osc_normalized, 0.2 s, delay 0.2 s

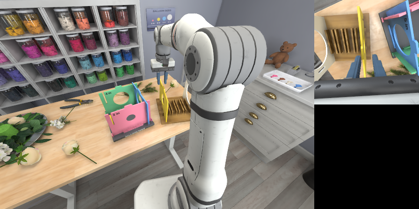R 549 23 229, 0 0 -100, -2 100 0, 26. Camera 5 137 580, 72 -12 -69, -16 -99 0

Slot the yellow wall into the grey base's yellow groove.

[-0.002, -0.004, -0.005, 0.000, 0.000, 0.000, 0.53]
